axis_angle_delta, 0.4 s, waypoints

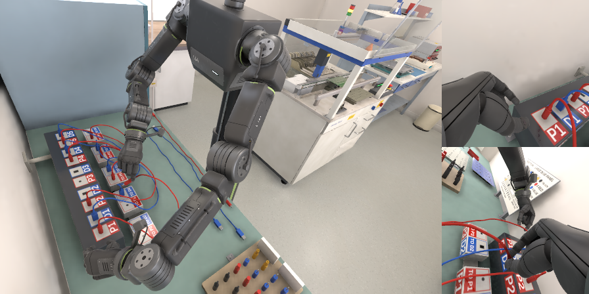R 444 118 155, 23 22 -95, 50 81 31, 0, tips 12 30 104, 14 47 105, 6 37 56, -8 35 50, -18 34 45. L 591 274 131, -16 -73 -67, -98 21 0, 13, tips 13 -21 104, 13 -58 106, 6 -37 62, -8 -33 56, -18 -32 50. Base. Camera 611 612 743, -56 -53 -64, -77 61 18

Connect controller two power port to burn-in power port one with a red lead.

right position: 0.7 0.5 0.5; rotation: 0.42 0.72 -0.55 20.8; gripper: 0.1; thumb: 0.1 0.5 -0.1; index: 0.0 -0.4 -0.1; middle: 0.0 0.0 0.0; ring: 0.0 0.0 0.0; little: 0.0 0.0 0.0
left position: 0.0 0.0 0.0; gripper: 1.4; thumb: 0.1 0.0 0.0; index: 0.1 0.1 0.0; middle: 0.0 0.0 0.0; ring: 0.0 0.0 0.0; little: 0.0 0.0 0.0
base: 0.0 0.0 0.0
